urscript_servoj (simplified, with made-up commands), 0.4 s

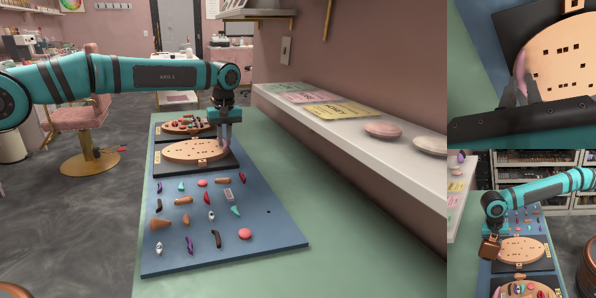R joints -28 32 63 0 84 -71, 867 419 62, 0 0 -100, -99 -14 0, 17. Camera 802 -376 418, 7 90 -43, 100 -8 -1
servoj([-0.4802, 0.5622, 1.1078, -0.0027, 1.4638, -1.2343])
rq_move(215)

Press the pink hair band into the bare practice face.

servoj([-0.4803, 0.5597, 1.1111, -0.0032, 1.4631, -1.2341])
rq_move(180)
